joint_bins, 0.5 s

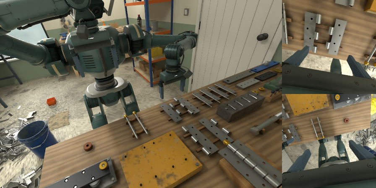R joints 124 23 -89 102 -56 97 -98, 351 -38 330, 0 0 -100, 0 -100 0, 110. L joints 75 69 -73 127 87 -96 56, 356 273 116, 0 1 -100, -1 -100 -1, 110. Torso joints 401. Base. Camera 820 -66 509, -77 28 -57, 41 91 -10

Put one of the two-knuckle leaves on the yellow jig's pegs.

128 128 128 128 128 128 128 255 117 128 122 129 114 139 128 153 128 128 128 128
